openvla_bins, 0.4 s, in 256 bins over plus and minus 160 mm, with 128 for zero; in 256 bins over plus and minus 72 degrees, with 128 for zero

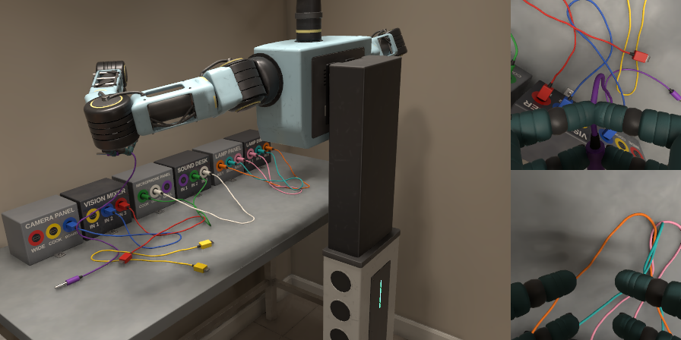R 167 -96 1759, 4 94 33, -43 31 -85, 24, tips 19 -20 109, 19 20 109, -19 20 109, -19 -20 109. L -349 -29 1305, 4 94 33, -8 33 -94, 0, tips 19 4 107, 19 -6 108, -19 -11 107, -19 11 107. Base. Camera 641, -4 -94 -33

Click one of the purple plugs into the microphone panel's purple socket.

128 128 128 128 128 128 56 128 128 128 128 128 128 128 128 128 128 128 128 177 148 196 129 154 137 0 128 128 128 128 128 128 128 128 128 128 128 128 128 128 128
